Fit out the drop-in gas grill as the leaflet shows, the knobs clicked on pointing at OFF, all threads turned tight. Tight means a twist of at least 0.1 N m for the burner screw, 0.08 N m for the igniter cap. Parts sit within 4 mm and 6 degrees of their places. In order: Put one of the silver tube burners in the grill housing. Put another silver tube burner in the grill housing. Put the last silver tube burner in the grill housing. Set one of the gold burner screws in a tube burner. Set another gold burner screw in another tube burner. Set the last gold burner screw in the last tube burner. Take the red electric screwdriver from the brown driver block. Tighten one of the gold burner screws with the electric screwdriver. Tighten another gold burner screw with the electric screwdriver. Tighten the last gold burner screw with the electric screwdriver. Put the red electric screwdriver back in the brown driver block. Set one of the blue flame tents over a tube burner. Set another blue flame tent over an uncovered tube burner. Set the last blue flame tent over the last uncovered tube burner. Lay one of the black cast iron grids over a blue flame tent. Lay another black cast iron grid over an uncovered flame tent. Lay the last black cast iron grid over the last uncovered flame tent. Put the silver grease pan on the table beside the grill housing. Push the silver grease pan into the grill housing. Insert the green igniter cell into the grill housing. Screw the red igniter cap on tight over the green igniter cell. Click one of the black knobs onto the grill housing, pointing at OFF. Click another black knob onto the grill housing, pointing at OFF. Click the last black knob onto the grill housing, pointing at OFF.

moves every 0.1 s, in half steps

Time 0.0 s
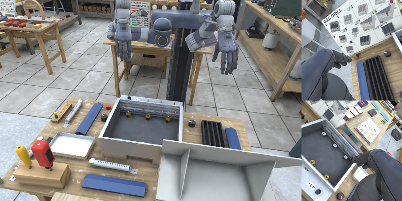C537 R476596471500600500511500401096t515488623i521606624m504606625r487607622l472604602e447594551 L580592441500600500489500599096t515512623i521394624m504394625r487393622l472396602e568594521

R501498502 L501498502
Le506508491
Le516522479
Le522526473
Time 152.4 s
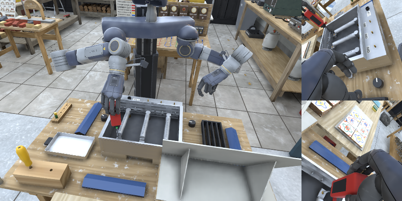C537 R473622398496600502489502401036t505519623i521567625m505573624r487577621l472568609e406595446 L576633447500600500598500521035t515478624i524428625m506428625r490460566l479461559e628622508

hold
hold
hold
R496504501t524535489i498492498m498489497r500496499
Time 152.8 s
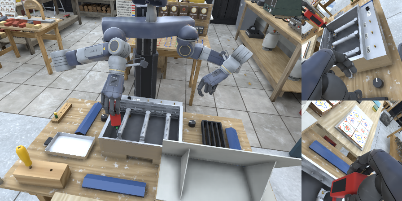C537 R472622398496600502489502401036t506519624i521567625m505572624r487577621l472568609e406595446 L576633447500600500598500521035t515478624i524428625m506428625r490460566l479461559e628622508

R495498503500506500500t521527494i498495500m498491498r499497499
R497498503500494500500t518522496i499497500m498492498r500496499
R497498503500480500500t516518497i499498499m499493498r500496500e482510512
R497498505500472500500t514515498i500498499m499494499r501497500
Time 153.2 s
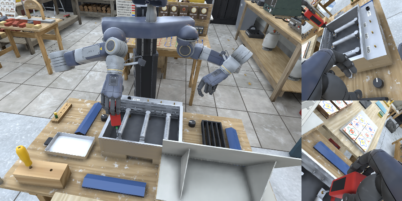C537 R472622398496600502502502400038t512519624i521570625m504573625r486576621l472568609e404596448 L576633446500600500598500521035t515478624i524428625m506428625r490460566l479461559e628622508

R498498506500470500500t511513498m499495499
R500498506500470500500t508511498
R500500506498472499500t505510499e486516513
R501500504498484499500t503509499m500496499r501500501
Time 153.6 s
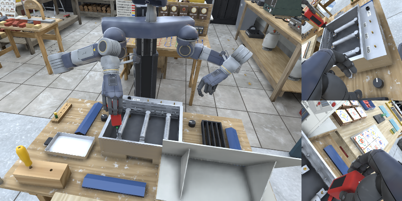C537 R472622398496600500524501403038t518519624i521572626m503572625r487574621l472568609e400600451 L576633446500600500598500521035t515478624i524428625m506428625r490460566l479461559e628622508

R499498504500496500500t501508499
Rt500508499
Rt499508499r500499500
Rt499511498i500493499
Rt500523494i500488497m500494498r500497499
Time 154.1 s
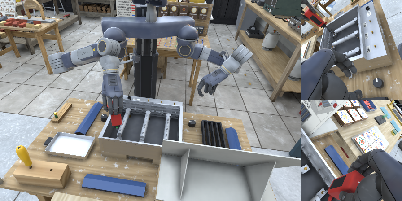C537 R472622399496600501525502403038t518519625i521572626m504572625r488574622l472568609e400601451 L576633447500600500598500521035t515478624i524428625m506428625r490460566l479461559e628622508

Rt502536488i500481495m501490497r500496499
Rt502539486i499479494m501488497r500495499
Ri499478494m501488496
R499494502
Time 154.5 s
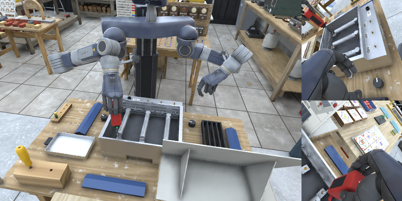C537 R472622399496600501525501403036t517521624i520572625m504572625r488572621l472568609e400601451 L576633447500600500598500521035t515478624i524428625m506428625r490460566l479461559e628622508

R499490502
R501482502
R501476504
hold
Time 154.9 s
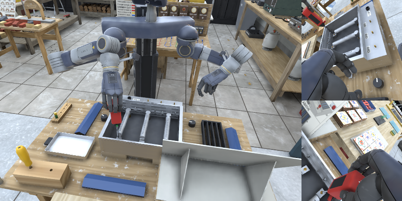C537 R472619399496600501524502403036t518521624i520572626m504572625r488572621l472568609e400599451 L576633446500600500598500521035t515478624i524428625m506428625r490460566l479461559e628622508

R499494502
Rt500537486
hold
R499490502
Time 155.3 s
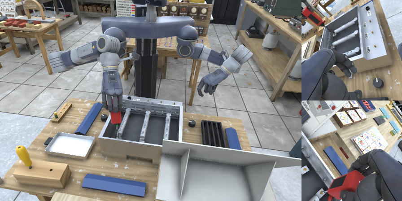C537 R472619399496600501524502403036t517521624i520572626m504572625r488572621l472568609e400599451 L576633446500600500598500521035t515478624i524428625m506428625r490460566l479461559e628622508

R499456502
R498422501499502502500e518464486
R485410494499508502500e532478473
R468418481500512500500e529490475
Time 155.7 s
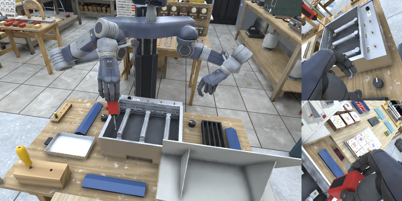C537 R470603397496600501521501402036t517521624i520572626m504572625r488572621l472568609e404594448 L576633447500600500598500521035t515478624i524428625m506428625r490460566l479461559e628622508

R442452462500512500500
R419486448500512500500
R408500443500514500500
R410502443500512500500t499537487m500487496e480498520
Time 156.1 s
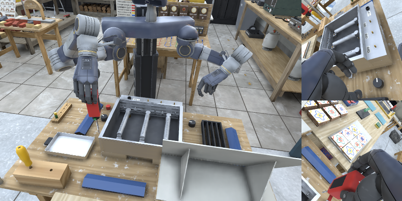C537 R452600385497600502511502401036t517521624i520572626m504572625r488572621l472568609e403595449 L576633446500600500598500521035t515478624i524428625m506428625r490460566l479461559e628622508

R411502444499512502500e482490520
R413500444498512501500e491494510
R414500442498512501500
R412502442498512501500
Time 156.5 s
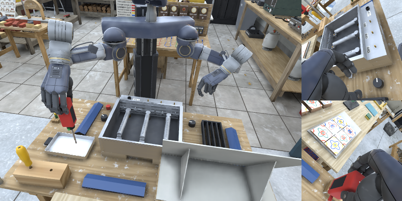C537 R433601371496600502502502400036t516521624i520572626m503572625r487572621l472568609e401594451 L576633447500600500598500521035t515478624i524428625m506428625r490460566l479461559e628622508

R412504442500510500500
R415506445500510500500e519502482
R426524451498512501500e517520482
R440548461498510501500e510532486
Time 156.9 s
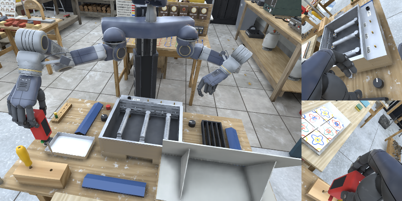C537 R415606359497600503494502400036t515521624i520572626m503572625r487572621l472568609e403595448 L576633446500600500598500521035t515478624i524428625m506428625r490460566l479461559e628622508

R463566476e499542498
R484572490e490546506
R498546499
hold
